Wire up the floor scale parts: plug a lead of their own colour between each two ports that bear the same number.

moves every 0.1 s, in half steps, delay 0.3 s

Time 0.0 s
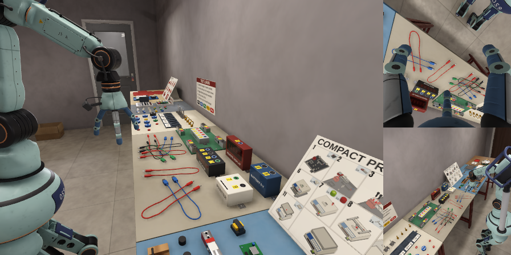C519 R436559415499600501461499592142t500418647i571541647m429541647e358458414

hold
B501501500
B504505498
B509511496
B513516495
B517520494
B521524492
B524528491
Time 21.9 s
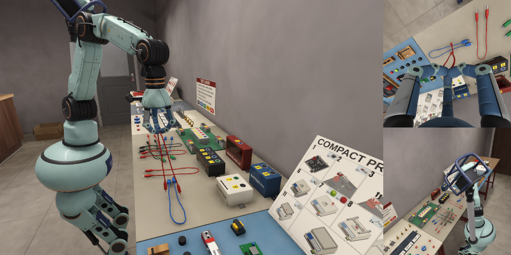C519 R477551405500600500563500578000t500494634i507505628m493506634e410469457

R500484498
hold
hold
hold
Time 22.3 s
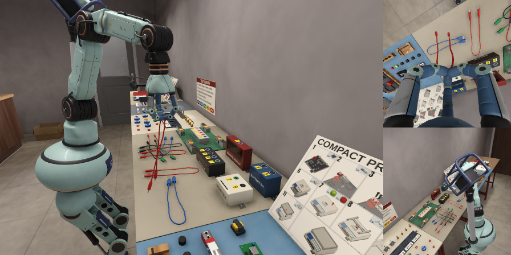C519 R478544408500600500563500578000t500494634i507505628m493506634e409468459

hold
hold
hold
hold
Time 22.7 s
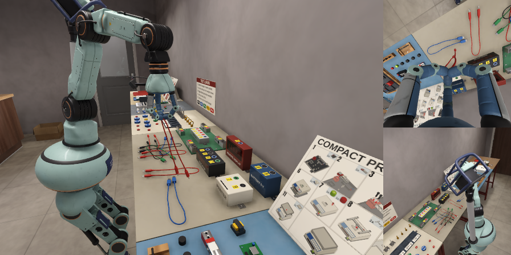C519 R478544408500600500563500578000t500494634i507505628m493506634e409468459

hold
hold
hold
hold
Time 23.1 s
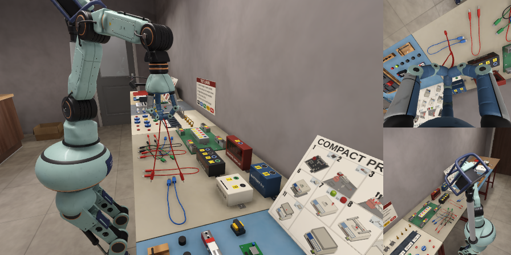C519 R478544408500600500563500578000t500494634i507505628m493506634e409468459

hold
hold
hold
hold
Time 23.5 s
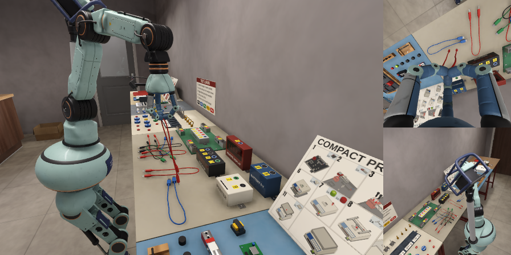C519 R478544408500600500563500578000t500494634i507505628m493506634e409468459

hold
hold
hold
hold
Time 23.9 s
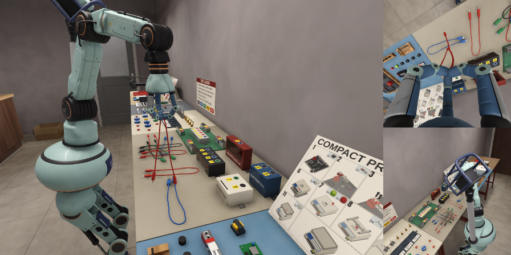C519 R478544408500600500563500578000t500494634i507505628m493506634e409468459

hold
hold
hold
hold
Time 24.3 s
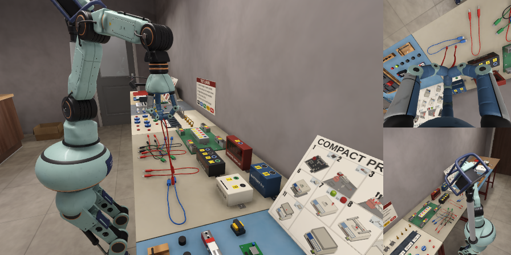C519 R478544408500600500563500578000t500494634i507505628m493506634e409468459

hold
hold
hold
hold
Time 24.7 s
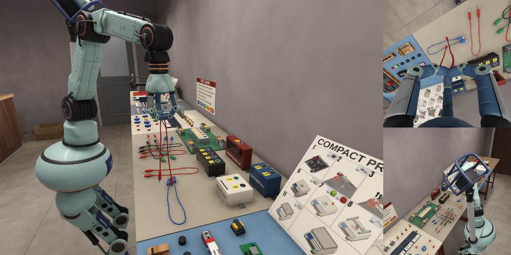C519 R478544408500600500563500578000t500494634i507505628m493506634e409468459

hold
hold
hold
hold
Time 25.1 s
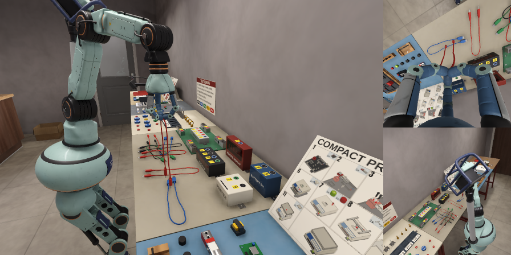C519 R478544408500600500563500578000t500494634i507505628m493506634e409468459

hold
hold
hold
hold
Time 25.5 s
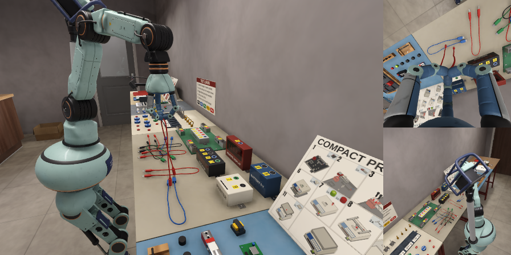C519 R478544408500600500563500578000t500494634i507505628m493506634e409468459

hold
hold
hold
hold
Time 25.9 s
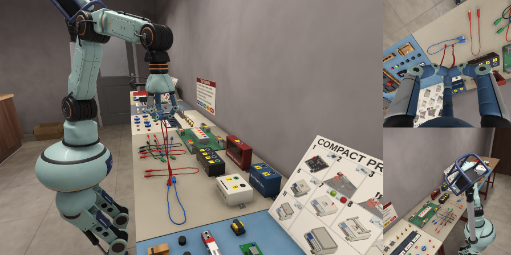C519 R478544408500600500563500578000t500494634i507505628m493506634e409468459

hold
hold
hold
hold
